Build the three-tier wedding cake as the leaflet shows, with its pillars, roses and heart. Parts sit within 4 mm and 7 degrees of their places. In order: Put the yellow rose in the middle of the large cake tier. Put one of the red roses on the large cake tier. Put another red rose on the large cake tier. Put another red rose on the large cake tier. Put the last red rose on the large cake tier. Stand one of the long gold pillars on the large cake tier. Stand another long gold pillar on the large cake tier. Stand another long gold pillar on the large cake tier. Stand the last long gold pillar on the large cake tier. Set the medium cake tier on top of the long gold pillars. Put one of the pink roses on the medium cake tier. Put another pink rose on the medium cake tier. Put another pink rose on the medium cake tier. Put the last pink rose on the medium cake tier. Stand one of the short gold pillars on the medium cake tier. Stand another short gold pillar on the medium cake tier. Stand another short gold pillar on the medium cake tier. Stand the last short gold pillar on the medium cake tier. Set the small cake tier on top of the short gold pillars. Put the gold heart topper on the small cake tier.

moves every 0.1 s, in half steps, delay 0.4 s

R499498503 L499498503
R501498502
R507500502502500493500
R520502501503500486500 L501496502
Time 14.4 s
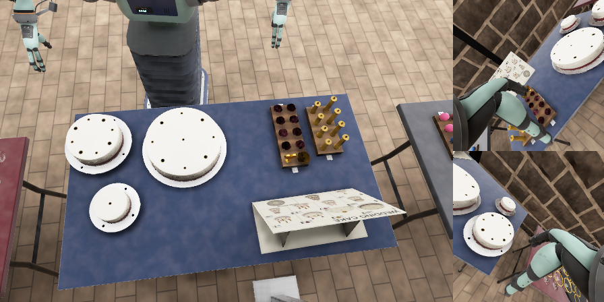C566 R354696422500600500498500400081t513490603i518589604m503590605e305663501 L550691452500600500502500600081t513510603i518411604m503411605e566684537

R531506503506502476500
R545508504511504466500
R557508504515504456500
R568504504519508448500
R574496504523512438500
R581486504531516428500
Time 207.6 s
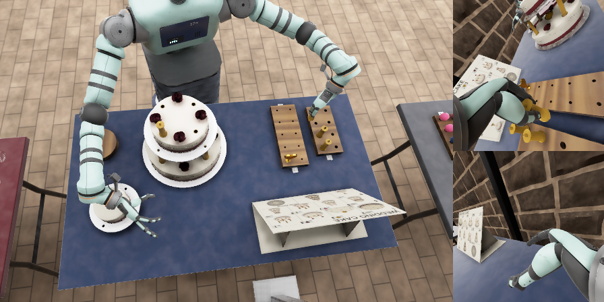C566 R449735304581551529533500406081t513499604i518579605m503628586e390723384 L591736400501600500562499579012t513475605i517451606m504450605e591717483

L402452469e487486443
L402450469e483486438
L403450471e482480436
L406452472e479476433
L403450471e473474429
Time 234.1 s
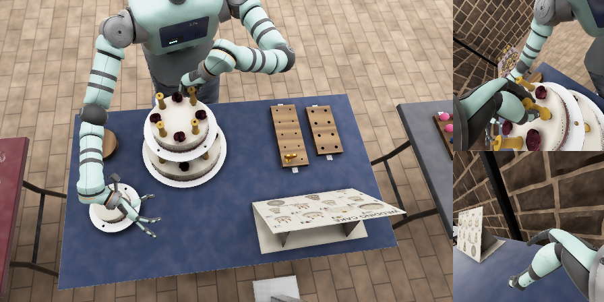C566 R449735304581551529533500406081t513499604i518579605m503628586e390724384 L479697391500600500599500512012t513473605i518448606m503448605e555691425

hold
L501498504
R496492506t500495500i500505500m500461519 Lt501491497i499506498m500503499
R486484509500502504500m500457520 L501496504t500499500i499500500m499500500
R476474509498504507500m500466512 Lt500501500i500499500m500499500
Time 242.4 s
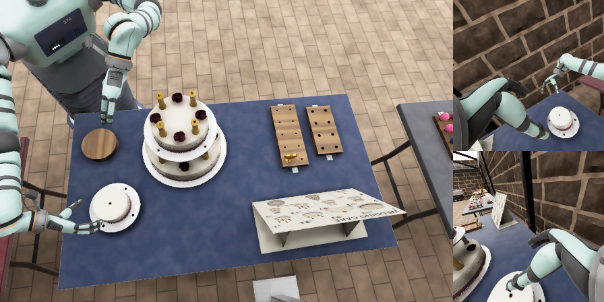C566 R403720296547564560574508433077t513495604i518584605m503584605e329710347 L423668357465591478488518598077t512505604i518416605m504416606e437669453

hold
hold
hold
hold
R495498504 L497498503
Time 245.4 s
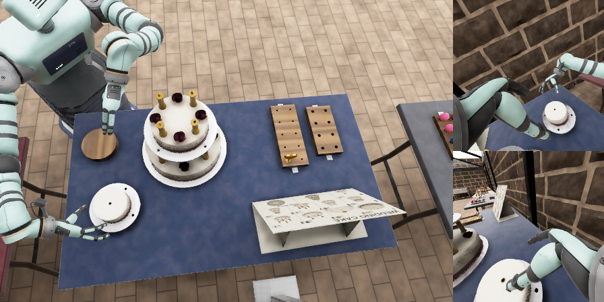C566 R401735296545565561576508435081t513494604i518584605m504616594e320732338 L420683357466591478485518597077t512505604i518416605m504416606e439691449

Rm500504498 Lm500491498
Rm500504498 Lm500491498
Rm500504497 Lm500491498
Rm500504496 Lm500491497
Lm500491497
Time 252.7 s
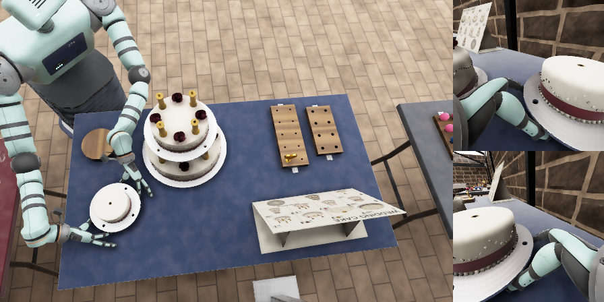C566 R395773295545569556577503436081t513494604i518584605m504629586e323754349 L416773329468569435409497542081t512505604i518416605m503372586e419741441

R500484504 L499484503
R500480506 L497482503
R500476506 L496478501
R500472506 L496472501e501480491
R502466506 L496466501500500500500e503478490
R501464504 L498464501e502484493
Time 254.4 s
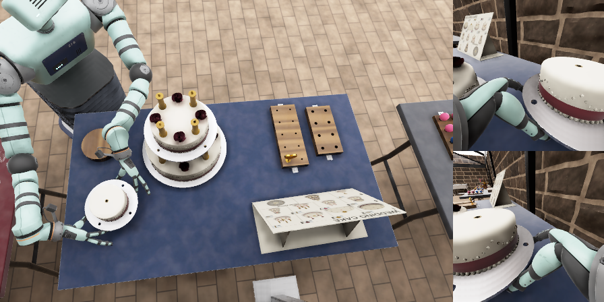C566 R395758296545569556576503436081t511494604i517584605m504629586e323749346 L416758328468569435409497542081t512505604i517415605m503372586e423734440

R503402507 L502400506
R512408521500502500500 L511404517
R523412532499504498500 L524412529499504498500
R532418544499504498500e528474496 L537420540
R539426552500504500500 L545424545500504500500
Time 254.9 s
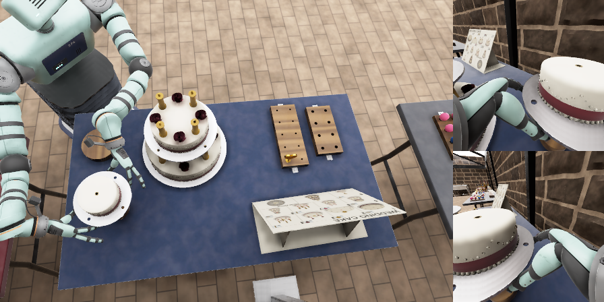C566 R396733296545570556576503436081t511494604i517584605m504629586e324736340 L417733328468569435409497542081t511505604i517415605m503372586e425721437

R542428555499504498500 L548426548500506500500e538468526
R540428555499506498500 L546426549499506498500
R538428556499506498500 L545426549499506498500
R540430555499504498500 L546428549500506500500
R544440558500506500500 L552438553500506500500
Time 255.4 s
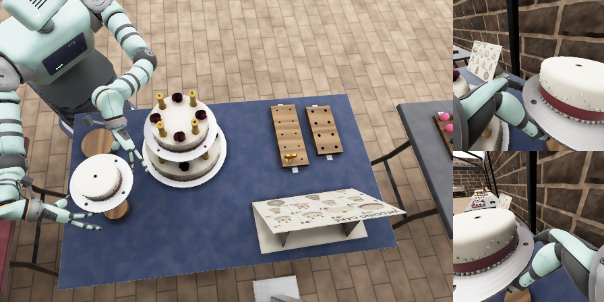C566 R404711305547569555574503433081t511494604i517584605m504629586e329728338 L426711337466569436410497544081t511505604i517415605m503372586e434713442

R548452565500506500500e545478511 L556450558499508498500
R554464569499506498500e549488516 L560462563499508498500
R556472573499506498500e546492519 L565472565500508500500
R556476575499508498500e546492521 L566476567500508500500
R557480577499508498500 L564478568499508498500
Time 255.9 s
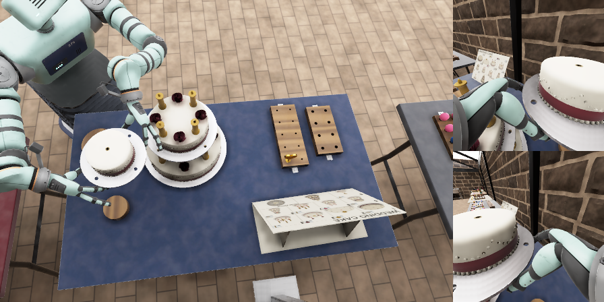C566 R416694320550569551570502429081t511494604i517585605m504629586e338720339 L440694350463569438413498550081t511505604i517415605m503372586e443707451

R557484577499506498500 L566484567499508498500
R559488576499506498500 L567490569499508498500
R558496574500508500500 L567496569500508500500
R559502576500508500500 L566500567500508500500
R556506575497508499500e552504540 L565506565499508498500
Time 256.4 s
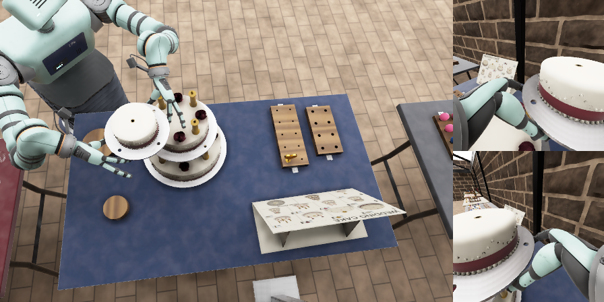C566 R432688339555569547565501424081t511494604i517585605m504629586e349716344 L458688367459569440417499556081t511505604i517415605m503372586e452707464

R552512570497506499500 L560512563499508498500
R535520547499504498500 L540520543
R515524522 L516524520
R500516506 L500514504
L496502500
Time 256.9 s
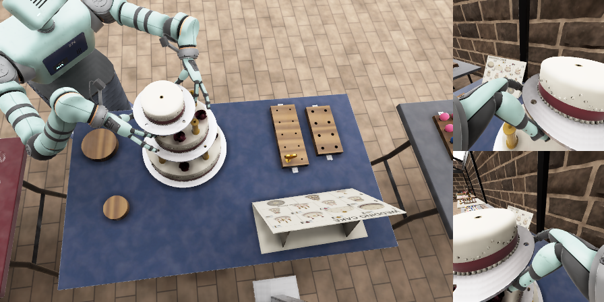C566 R449689359558569543559500419081t511494604i517585605m504629586e362715353 L477689385455569443422500562081t511505604i517415605m503372586e457710477

hold
hold
R498510501 L496508501
R497524499 L496522500501500497500
R497526499 L496524500
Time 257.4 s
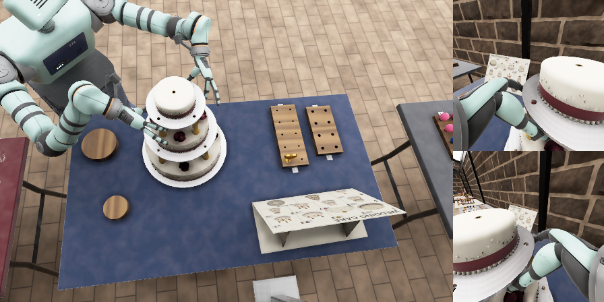C566 R453693364560569542558500418081t512494604i517585605m504629586e363718354 L481694389454569444422500563081t511505604i517415605m503372586e458713480

R497520499 L496518500
R496516500 L494514500
R496512500 L494512502
R495510498 L497510503
R492508497 L500508504
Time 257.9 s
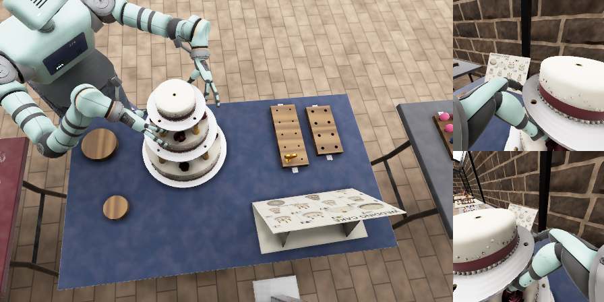C566 R453698364559569542558499419081t512494604i517585605m504629586e362723354 L481698390455570444422500563081t511505604i517415605m503372586e458716481

hold
L498498501
hold
hold
hold
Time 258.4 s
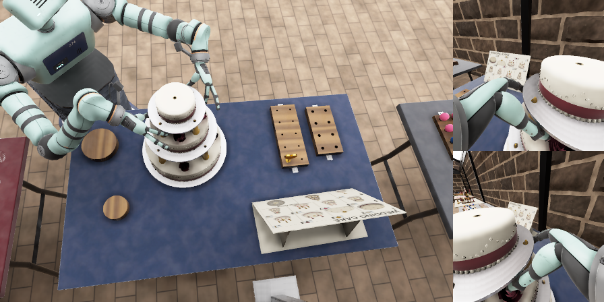C566 R452702363559569542558499419081t513494604i518584605m504629586e360725354 L481702390455570444422500563081t512505604i518416605m503372586e458719482

hold
R496498500 L496496500
R495498498
L496498500
hold
L496496501
hold
R490496497 L500496504
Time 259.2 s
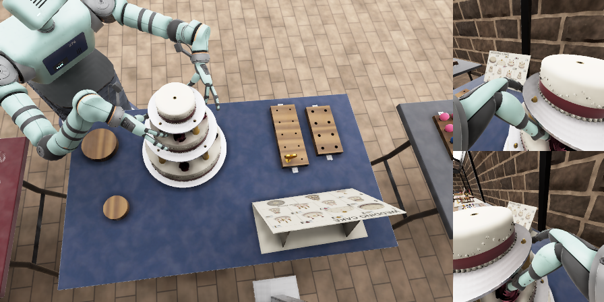C566 R452702363559569542558500419081t513494604i518584605m504629586e360725353 L481702390455570444422500563081t512505604i518416605m503372586e458719482

R481496490 L504496511
R463492482502498499500 L512496519
R442482473506494500500 L520496529
R431466471511490502500 L526502535503500497500
R429450476517484504500 L529512538508502493500
R431438481521480505500 L532520539510502488500
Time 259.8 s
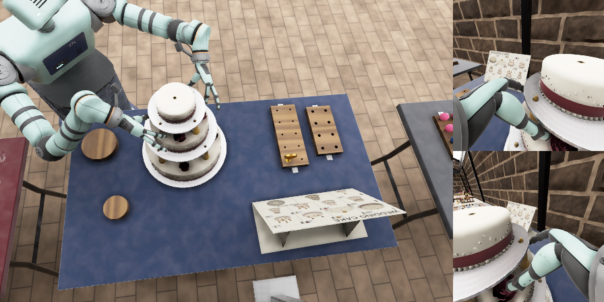C566 R449702361559569542558500419081t513494604i518584605m504629586e357726351 L482702391455570444422500563081t512505604i518416605m503372586e458719483

R436430484523478504500 L533524537511504485500
R438426483522478502500 L535526536513506484500
R437428481523478498500e482462487 L536528533514506486500
R442438482519480495500 L530526529514506486500
R451454484516484496500 L522520524510504488500
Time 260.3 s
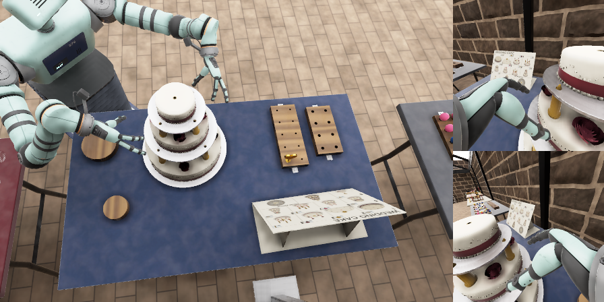C566 R431691355551563559568512428081t513494604i518584605m504629586e347718343 L490706401459576449423502564081t512505604i518416605m503372586e459719489

R466472489509488496500 L512512515506502493500
L503504507503502497500
L499498503
hold
hold
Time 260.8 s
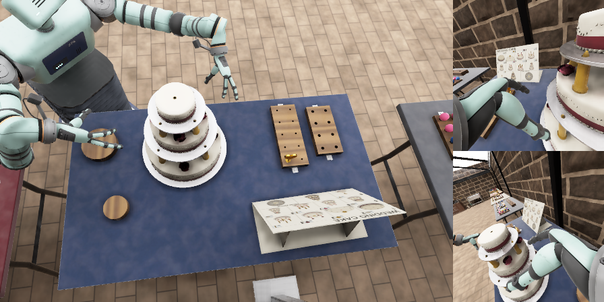C566 R416675350540549577580522444081t513494604i518584605m504629586e340711339 L499714409467585460427504568081t512505604i518416605m503372586e459719492

hold
hold
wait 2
B501502498
B503508494
B507517487
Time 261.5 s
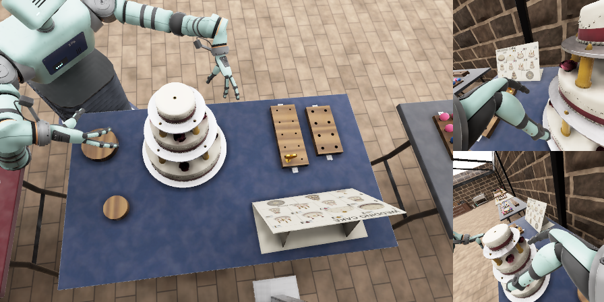C566 R415674350539549578581522446081t513494604i518584605m504629586e340711339 L500714409467586461428504569081t512505604i518416605m503372586e459719492

B511526480
B514534474
B517541469
B520547464
B522552460
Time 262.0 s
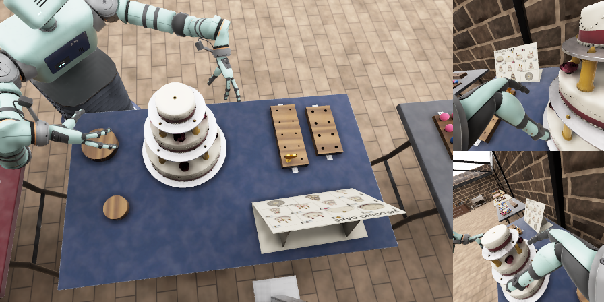C566 R416674350542549577579522443081t513494604i518584605m504629586e342711342 L503714406466586462430504572081t512505604i518416605m503372586e466719490

B524556456
B526559454
B527561453
R501498502 B527562453
B527561453
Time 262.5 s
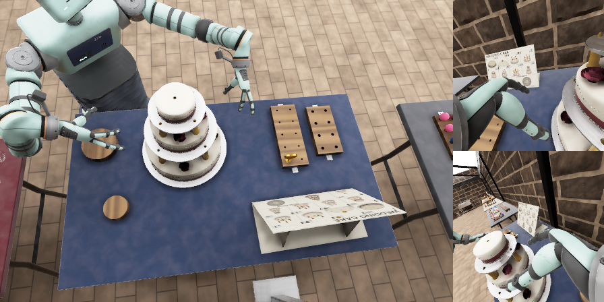C566 R424674350553549570570522432081t513494604i518584605m504629586e348711353 L517714393461586467441504581081t512505604i518416605m503372586e493719482

B526558455
B524555458
B522550461
B519545465
B516538470
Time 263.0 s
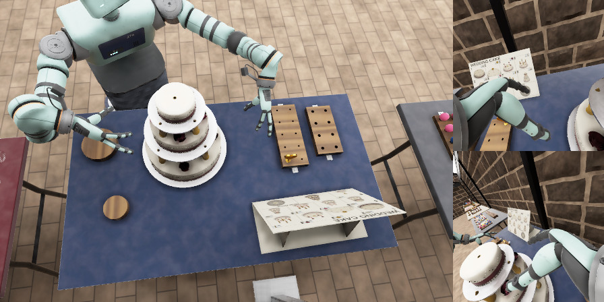C566 R434674349564549559556522420081t513494604i518584605m504629586e359711366 L534715375455586475457504590081t512505604i518416605m503372586e525719466

B513531476
B509523483
B506514489
hold
hold
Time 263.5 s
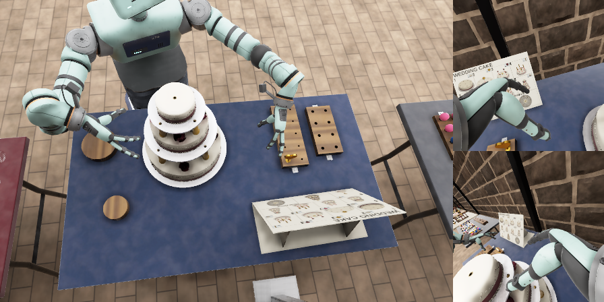C566 R440674347571549550546522414081t513494604i518584605m504629586e368711373 L542715360452586481469504595081t512505604i518416605m503372586e545719451

hold
hold
hold
hold
hold
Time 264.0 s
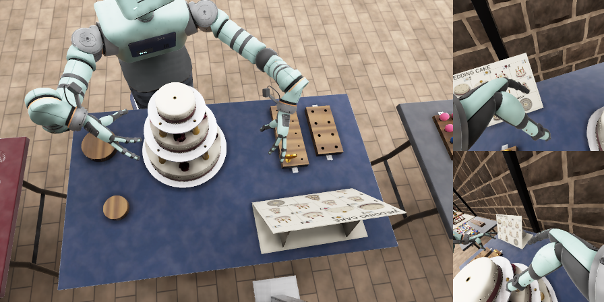C566 R439674347572549549544522413081t513494604i518584605m504629586e369711374 L542714357452586482471504595081t512505604i518416605m503372586e548719449

hold
hold
Li499499500m500506506
Lt500502500i498498500m499538519
Lt500504499i496496499m500576506
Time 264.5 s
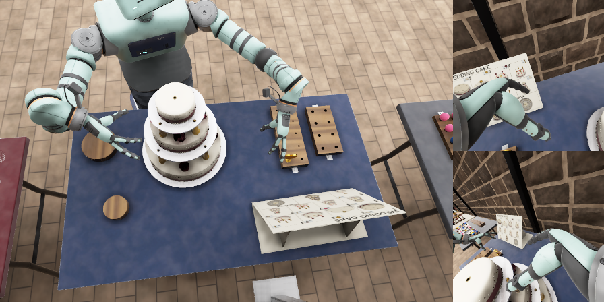C566 R440674347572549549544522413081t513494604i518584605m504629586e369711374 L542714357452586482470504595081t512505604i518416605m503372586e548719449

Lt500505499i496497499m502579473
Li497498499m503550458
Lm502517469
hold
Lm500501497
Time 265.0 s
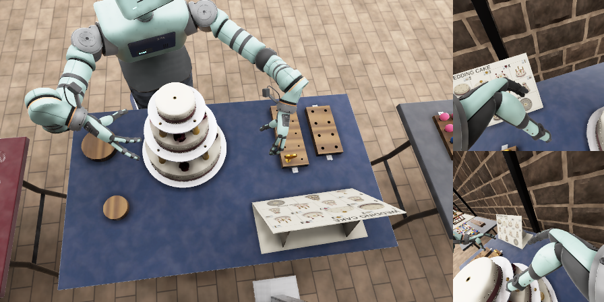C566 R440674347572549549544522413081t513494604i518584605m504629586e369711374 L542714357452586482470504595067t512509604i514412604m503447594e548719449

L501500504499500498500t500498501i500502501
L517518504503504490500t500492501i500508501m500500499
L536536505506506481500t500488501i500511501
L550552507507508474500t500488501i500512501
L559562510508510471500i500512500
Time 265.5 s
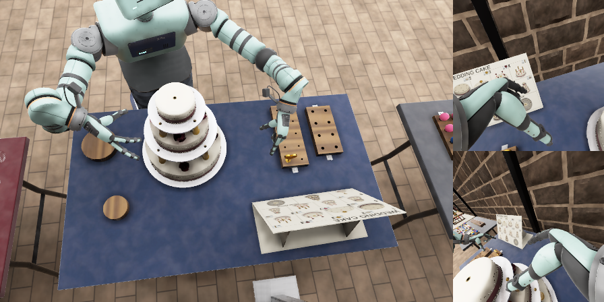C566 R440674347572549549544522413081t513494604i518584605m504629586e369711374 L543715357453586482470504595060t512510603i513412604m505463563e548719449

L561564509509510469500t500495499i500512500
L561564509509510467500t500497498i500511500
L561564509509510467500t500493499i500505500
L559562508508510469500t500490500i500505500
L548552507507508474500t500489500i500504500
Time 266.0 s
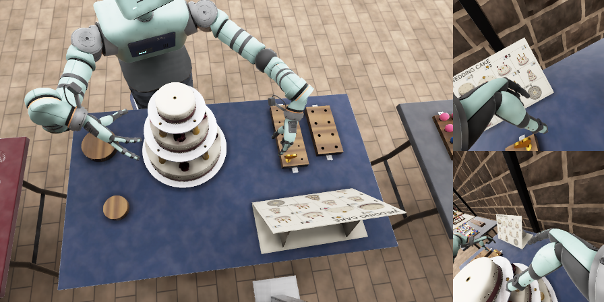C566 R440674347572549549544522413081t513494604i518584605m504629586e369711374 L558730359473596491480503598036t512496605i513431605m505463562e548721450

L535536508506504481500t500499500i500505499
L517518506502502489500t501494499i501510498m500500498
Lt500497500i500501500m499500500
Lt500496500i500502500m499500500
Lt500499500i499496501m500500501
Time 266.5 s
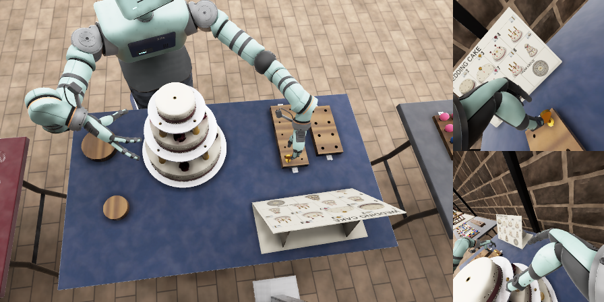C566 R440674347572549549544522413081t513494604i518584605m504629586e369711374 L573747361498600500488500599021t512485605i513439605m505463562e547723450

L499500503t500498500i500501500
L499522503t500495500i500503500
L499544503i500504500
L499548503t500495500i500504500
L497540503t500496500i500504500
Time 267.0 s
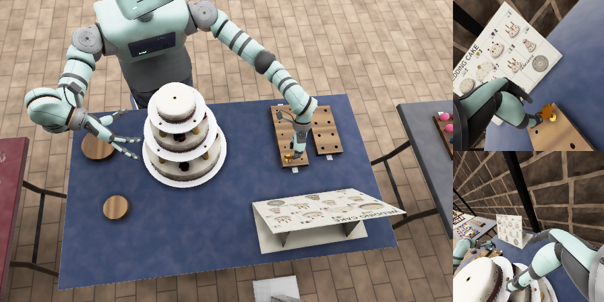C566 R440674347572549549544522413081t513494604i518584605m504629586e369711374 L574748361500600500489500599017t513482604i513442605m505463562e547724450

L497520503t500496500i500504500
Lt500496500i500504500
Lt500496500i500504500
Lt499496500i500505500
Lt500496500i501505500
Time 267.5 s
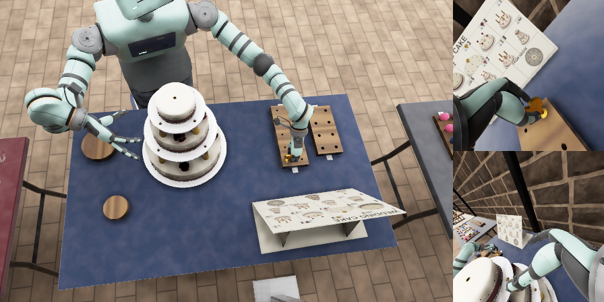C566 R440674347572549549544522413081t513494604i518584605m504629586e369711374 L574759361500600500488500599007t513475604i513448605m505464562e546729451

Lt500496500i501505500
Lt500495500i501505500
Lt500498499i500503499
L499492503t500496498i500504498m500500498
L499474503m500500497
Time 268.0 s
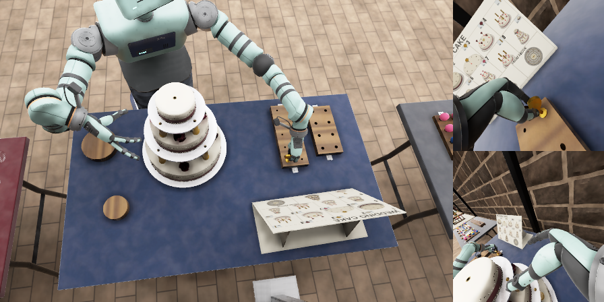C566 R440674347572549549544522413081t513494604i518584605m504629586e369711374 L574759361500600500488500599000t513470605i514453606m505463562e546729451

L495450504i500502499
L479426506t501495499i500501499m500500497
L460408507
L440410512
L428418513
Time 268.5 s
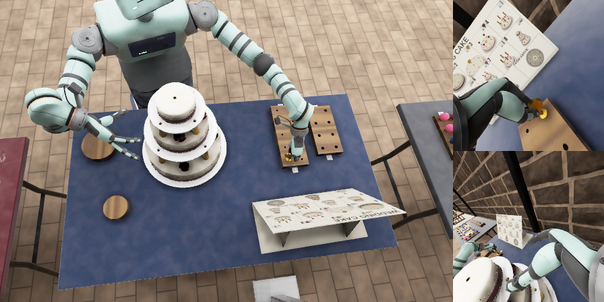C566 R440674347572549549544522413081t513494604i518584605m504629586e369711374 L574754361500600500488500599000t512471605i514456606m505463560e547727451

L423422512
L421422513
L421422513
L421422513
L421422513
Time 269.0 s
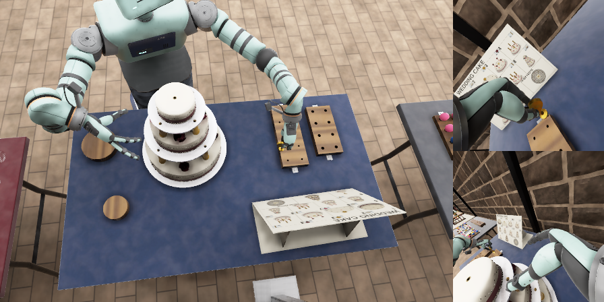C566 R440674347572549549544522413081t513494604i518584605m504629586e369711374 L558731363501600500488501599000t512471605i514457605m505463558e549721452

L421422513
L421422513
L423422512
L423422512
L423422512
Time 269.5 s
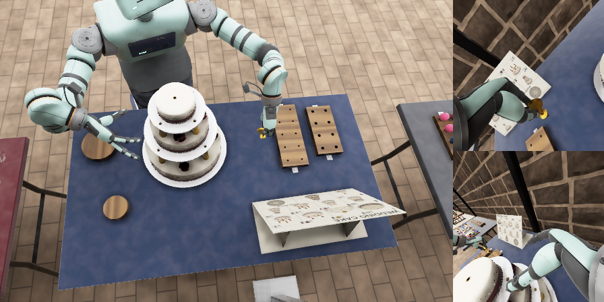C566 R440674347572549549544522413081t513494604i518584605m504629586e369711374 L536710366500600500488500599000t512471605i514457605m505463558e547710448

L421422513
L422422515
L424422514
L423422512500502500500
L423422512t502494498i500500499e445440478
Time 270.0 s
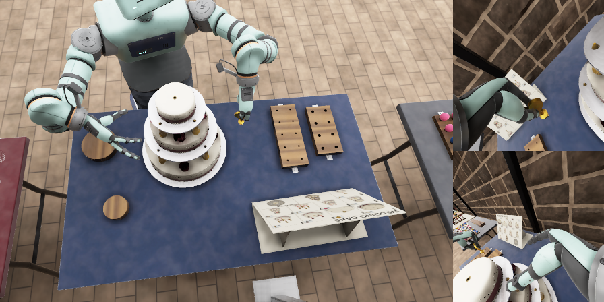C566 R440674347572549549544522413081t513494604i518584605m504629586e369711374 L515690369500600500488500599000t512471605i514457605m505463558e541693442

L422424515e438446479
L418432516e436442484
L414440516e436448490
L406452517
L406466517
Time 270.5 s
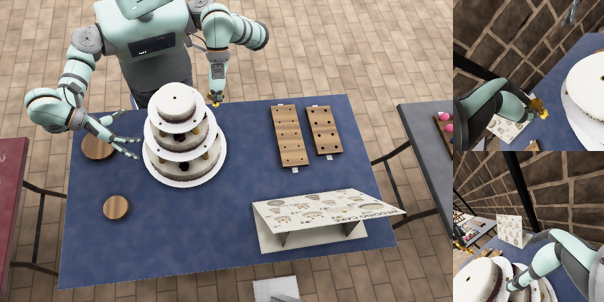C566 R440674347572549549544522413081t513494604i518584605m504629586e369711374 L494669372500600500489500599000t513471605i514456606m505463558e527674437

L428492513
L454512509
L481514507
hold
hold
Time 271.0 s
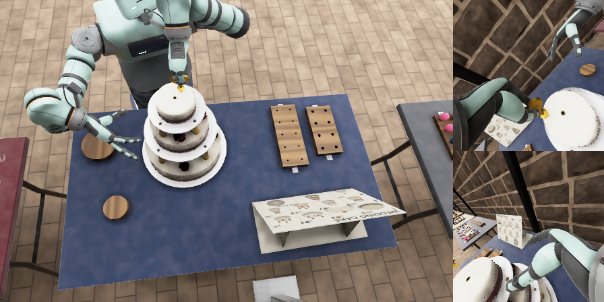C566 R439674347572549549544522413081t513494604i518584605m504629586e369711374 L469659375501600500489500599000t513471605i514456606m505463558e511661436

hold
hold
hold
L503498503
L505498502
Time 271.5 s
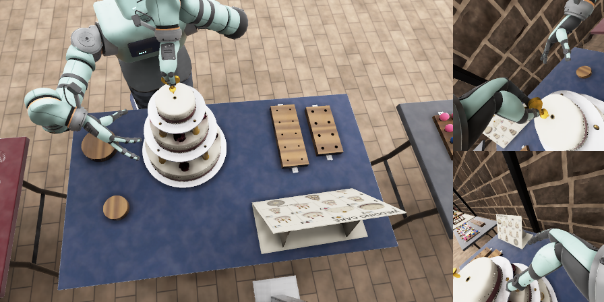C566 R440674347572549549544522413081t513494604i518584605m504629586e369711374 L467661376500600500489500599000t513471605i514456606m505463558e511662435

hold
hold
hold
L501512504500496500500
L501528502500494500500
L501530502
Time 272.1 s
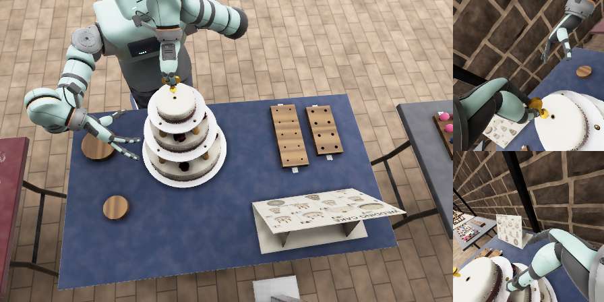C566 R440674347572549549544522413081t513494604i518584605m504629586e369711374 L467661375500600500489500599000t513471605i514456606m505463558e511662435

L501526504
L501524504
L500520504e509524490
L500510504e505520492
L501502504
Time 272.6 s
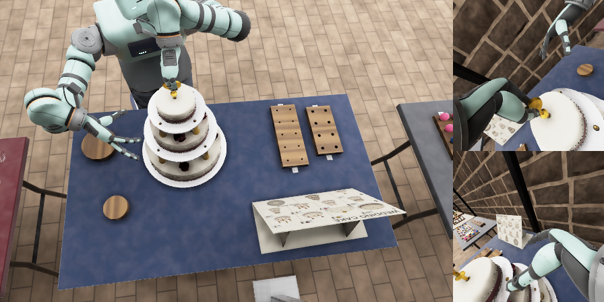C566 R440674347572549549544522413081t513494604i518584605m504629586e369711374 L467668375500600500486500599000t513471605i514456606m505463558e514665434

hold
hold
L501494504t500496499
Lt500499500
Lt500501500i500499500
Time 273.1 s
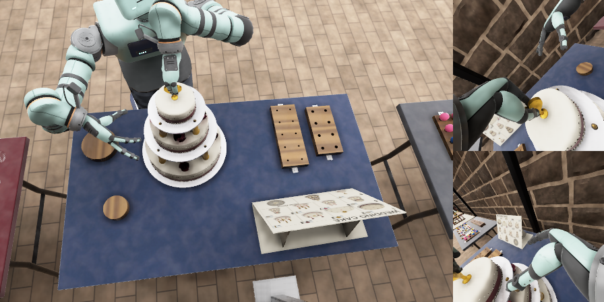C566 R440674347572549549544522413081t513494604i518584605m504629586e369711374 L467671375500600500487500599000t513471604i514456606m505463558e516668434

Lt500501500
Lt500501500i499497501
Lt500502500i499495501
Lt500505499i498488501m500500501
Lt501510500i499485500m500500503
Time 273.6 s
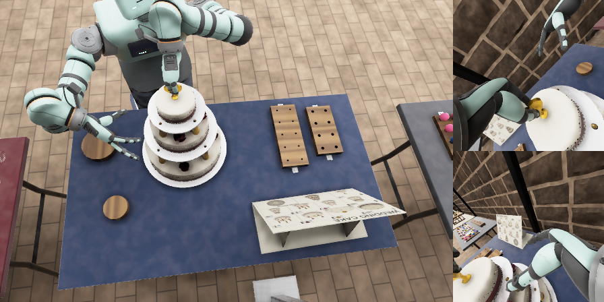C566 R440674347572549549544522413081t513494604i518584605m504629586e369711374 L467671375500600500487500599000t513473605i514457605m505463558e516667434

Lt500514500i499482500
L501492502t500517500i500482499
L501472502t500518500i500482499m500500502
L500446506t500517500i500482499
L506424515
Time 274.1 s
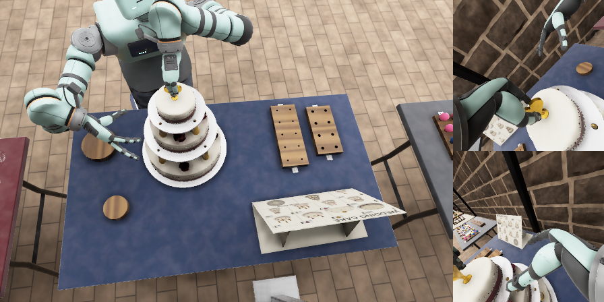C566 R440674347572549549544522413081t513494604i518584605m504629586e369711374 L467671375500600500487500599016t513482605i513443607m505463560e516667434

L514418527t500504499
L533436552
L547460572e545482540
L545476568
L534484551
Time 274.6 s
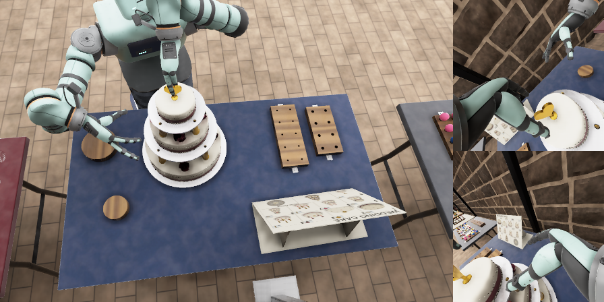C566 R440674347572549549544522413081t513494604i518584605m504629586e369711374 L469656378500600501487500599049t513503605i513420606m505463562e510658438

L517490528
hold
hold
L499498503
hold
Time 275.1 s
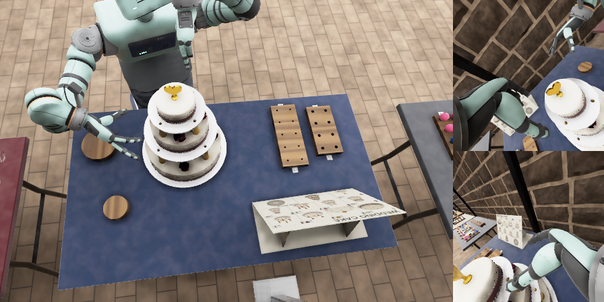C566 R440674347572549549544522413081t513494604i518584605m504629586e369711374 L478650392500600500487500599048t513502604i513419606m505463562e520654448

hold
hold
hold
hold
hold
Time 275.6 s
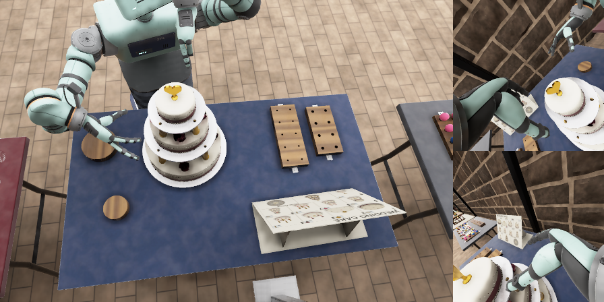C566 R440674347572549549544522413081t513494604i518584605m504629586e369711374 L478650392500600500487500599048t513502604i513419606m505463562e520654448

hold
hold
hold
hold
hold
